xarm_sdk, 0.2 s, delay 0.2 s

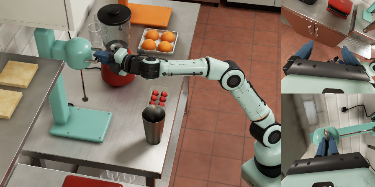R 434 -617 415, 45 -88 -15, -11 11 -99, 12. L 231 229 289, 59 -46 -66, -55 -83 9, 94. Camera 991 599 1545, -36 -60 -71, -84 54 -2
right.set_servo_cartesian([433.7, -617.4, 415.0, -98.7, -2.9, -152.4])
right.set_gripper_position(108)
left.set_servo_cartesian([231.4, 229.2, 289.4, 171.9, -48.0, -27.2])
left.set_gripper_position(850)

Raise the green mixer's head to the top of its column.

right.set_servo_cartesian([433.6, -617.3, 462.0, -96.1, -1.8, -152.5])
right.set_gripper_position(0)
left.set_servo_cartesian([231.4, 230.0, 288.9, 171.8, -48.0, -27.1])
